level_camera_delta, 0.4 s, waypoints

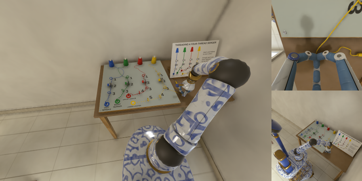R 389 648 482, 0 100 0, 38 0 92, 0, tips 0 -5 134, 6 4 135, -7 4 133. Base. Head -6 51. Camera 1427, 0 78 62, 100 0 0

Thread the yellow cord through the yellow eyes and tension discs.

R498502505501500500507t500491499i506503497m495503499 B500500499 E501500
